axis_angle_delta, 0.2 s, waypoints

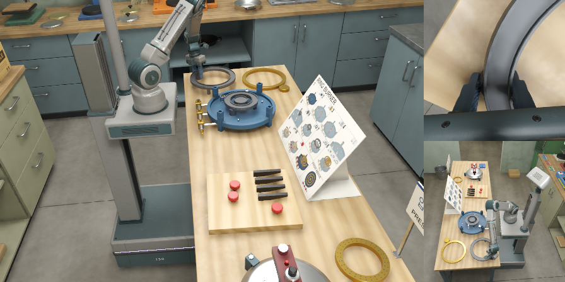R 280 420 18, 9 -8 -99, 71 -70 12, 36. Base. Camera 313 -1391 922, 1 80 -60, 100 -5 -5

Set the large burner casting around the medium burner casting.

position: 0.1 0.0 0.5; rotation: -0.66 -0.75 -0.01 1.8; gripper: 0.0
base: 0.0 0.0 0.0
